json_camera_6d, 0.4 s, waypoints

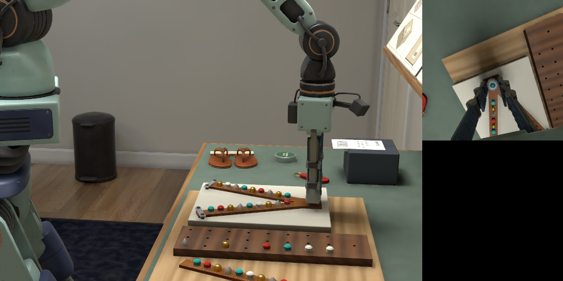R 194 91 1277, 1 96 27, -24 26 -94, 27. Base. Camera 498, 0 -96 -27
{"arm": {"position": [0.194, 0.091, 1.277], "rotation": [0.971, 0.055, -0.233, -0.240, 0.261, -0.935], "gripper": 0.027}, "base": [0.000, 0.000, 0.000]}

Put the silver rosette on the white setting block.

{"arm": {"position": [0.194, 0.096, 1.279], "rotation": [0.960, 0.065, -0.274, -0.282, 0.258, -0.924], "gripper": 0.000}, "base": [0.000, 0.000, 0.000]}
